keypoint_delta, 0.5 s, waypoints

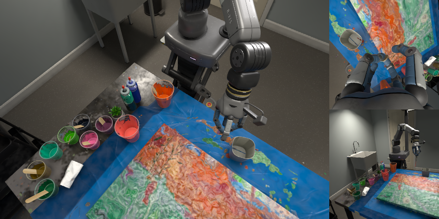R 149 552 222, -11 91 -40, -95 2 31, 0, tips 0 -6 122, 31 0 123, 0 4 121, -31 0 123. Camera 1687, -5 88 47, 100 5 0

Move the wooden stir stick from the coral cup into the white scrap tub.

R565516468546493492536499488t500506497i500500500m500489492r500500500
